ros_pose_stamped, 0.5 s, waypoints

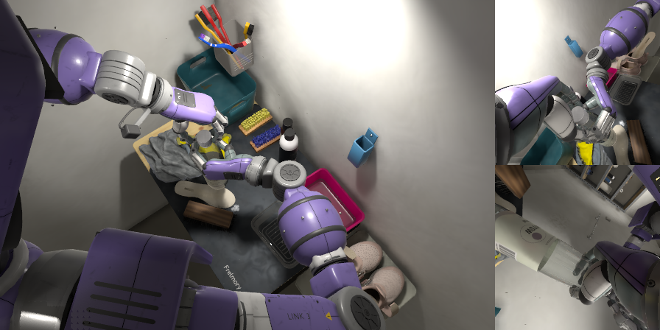R 443 -117 239, 77 64 -5, -64 77 0, 14, tips 15 32 122, 21 66 123, 3 55 123, -12 55 119. L 416 -129 306, 0 3 -100, -34 94 3, 37, tips 16 -20 124, 23 -73 125, 6 -73 125, -10 -40 66. Camera 58 -325 957, 42 12 -90, 17 -98 -5
right_pose: {position: {x: 0.4426, y: -0.1168, z: 0.2389}, orientation: {x: -0.246, y: 0.680, z: 0.233, w: 0.650}}
right_gripper: {position: 0.0135}
right_thumb: {thumb_x: 0.0149, thumb_y: 0.0316, thumb_z: 0.1218}
right_index: {index_x: 0.0212, index_y: 0.0659, index_z: 0.1232}
right_middle: {middle_x: 0.0034, middle_y: 0.0545, middle_z: 0.1232}
right_ring: {ring_x: -0.0124, ring_y: 0.0549, ring_z: 0.1189}
left_pose: {position: {x: 0.4163, y: -0.1292, z: 0.3064}, orientation: {x: -0.172, y: 0.985, z: 0.016, w: 0.001}}
left_gripper: {position: 0.0375}
left_thumb: {thumb_x: 0.0157, thumb_y: -0.0203, thumb_z: 0.1239}
left_index: {index_x: 0.0234, index_y: -0.0727, index_z: 0.1253}
left_middle: {middle_x: 0.0061, middle_y: -0.0729, middle_z: 0.1251}
left_ring: {ring_x: -0.0099, ring_y: -0.0404, ring_z: 0.0656}

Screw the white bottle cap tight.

right_pose: {position: {x: 0.4429, y: -0.1166, z: 0.2395}, orientation: {x: -0.247, y: 0.681, z: 0.233, w: 0.649}}
right_gripper: {position: 0.0012}
right_thumb: {thumb_x: 0.0182, thumb_y: 0.0593, thumb_z: 0.1110}
right_index: {index_x: 0.0206, index_y: 0.0499, index_z: 0.1190}
right_middle: {middle_x: 0.0047, middle_y: 0.0459, middle_z: 0.1192}
right_ring: {ring_x: -0.0120, ring_y: 0.0521, ring_z: 0.1178}
left_pose: {position: {x: 0.4175, y: -0.1319, z: 0.3071}, orientation: {x: -0.627, y: 0.779, z: 0.004, w: 0.010}}
left_gripper: {position: 0.0382}
left_thumb: {thumb_x: 0.0161, thumb_y: -0.0201, thumb_z: 0.1239}
left_index: {index_x: 0.0234, index_y: -0.0726, index_z: 0.1253}
left_middle: {middle_x: 0.0061, middle_y: -0.0734, middle_z: 0.1249}
left_ring: {ring_x: -0.0099, ring_y: -0.0404, ring_z: 0.0651}
